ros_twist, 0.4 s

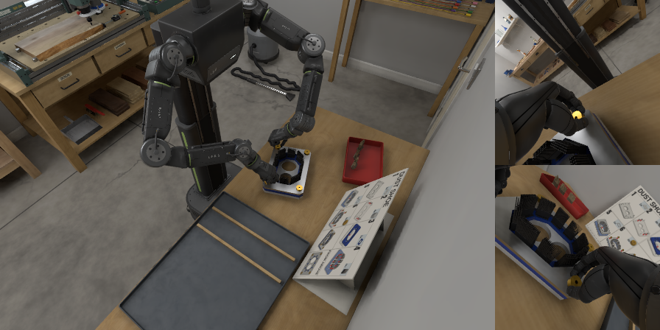R 438 -163 905, 0 1 -100, 92 39 0, 16, tips 11 24 104, 19 51 105, 5 54 105, -8 36 47, -18 35 43. L 371 21 904, 0 0 -100, 97 26 0, 11, tips 14 -28 104, 19 -48 104, 5 -55 105, -8 -36 47, -18 -35 43. Base. Camera 831 -752 1873, -40 48 -78, 80 59 -5

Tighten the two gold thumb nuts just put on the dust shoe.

right_twist: {linear: {x: 0.000, y: -0.001, z: 0.004}, angular: {x: 0.01, y: 0.00, z: 0.04}}
right_gripper: {position: 0.018}
right_thumb: {thumb_x: -0.011, thumb_y: -0.038, thumb_z: 0.010}
right_index: {index_x: 0.003, index_y: 0.020, index_z: 0.005}
right_middle: {middle_x: 0.002, middle_y: 0.027, middle_z: 0.009}
right_ring: {ring_x: 0.000, ring_y: 0.000, ring_z: 0.000}
right_little: {little_x: 0.000, little_y: 0.000, little_z: 0.000}
left_twist: {linear: {x: -0.001, y: 0.001, z: 0.004}, angular: {x: 0.00, y: 0.00, z: 0.04}}
left_gripper: {position: 0.012}
left_thumb: {thumb_x: 0.023, thumb_y: 0.030, thumb_z: 0.012}
left_index: {index_x: 0.002, index_y: -0.011, index_z: 0.003}
left_middle: {middle_x: 0.000, middle_y: -0.018, middle_z: 0.007}
left_ring: {ring_x: 0.000, ring_y: 0.000, ring_z: 0.000}
left_little: {little_x: 0.000, little_y: 0.000, little_z: 0.000}
cmd_vel: {linear: {x: 0.000, y: 0.000}, angular: {z: 0.000}}
